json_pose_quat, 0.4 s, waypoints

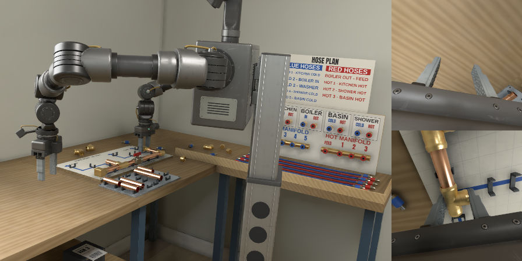R 495 -446 15, 0 0 -100, 33 95 0, 41. L 580 278 92, 0 0 -100, 2 -100 0, 60. Base. Camera -145 1444 542, 20 -96 -20, -97 -21 7
{"right": {"position": [0.495, -0.446, 0.015], "rotation": [0.001, 0.166, 0.986, -0.002], "gripper": 0.041}, "left": {"position": [0.580, 0.278, 0.092], "rotation": [0.000, 1.000, 0.011, 0.001], "gripper": 0.060}, "base": [0.000, 0.000, 0.000]}

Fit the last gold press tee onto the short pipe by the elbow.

{"right": {"position": [0.488, -0.444, 0.015], "rotation": [-0.002, 0.165, 0.986, 0.001], "gripper": 0.001}, "left": {"rotation": [-0.001, 1.000, 0.012, -0.001]}}
